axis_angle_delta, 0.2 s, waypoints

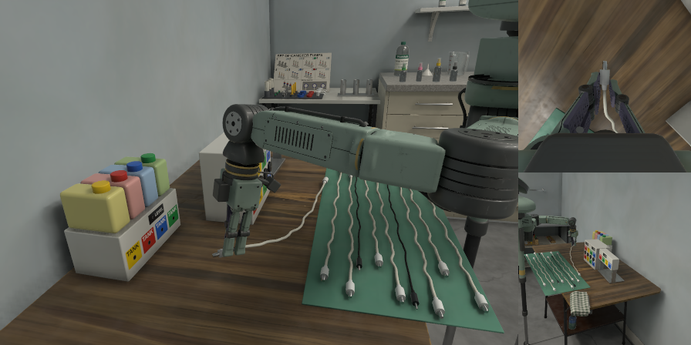R 769 27 836, 19 6 -98, 34 -94 1, 15. Base. Camera 759 629 1229, -8 -92 -37, -99 10 -4

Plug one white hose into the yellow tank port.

position: 2.6 0.5 0.3; rotation: 0.05 -0.06 -1.00 9.0; gripper: 0.0
base: 0.0 0.0 0.0
